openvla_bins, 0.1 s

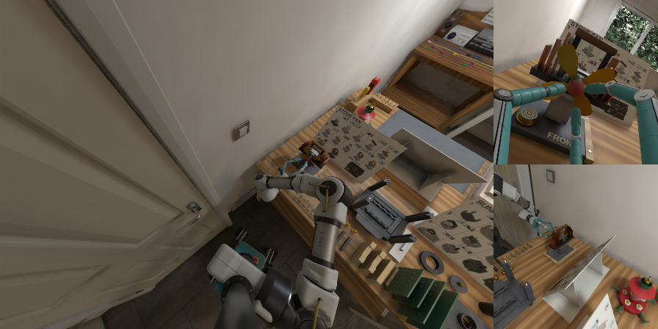R 331 -9 975, 77 -55 33, 64 70 -32, 35, tips 0 -24 200, 21 12 199, -21 12 199. Base. Camera 993, 0 -47 -88

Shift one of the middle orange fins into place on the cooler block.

130 128 122 124 121 130 61 128 123 128 132 130 128 124 130 128 128 128 128
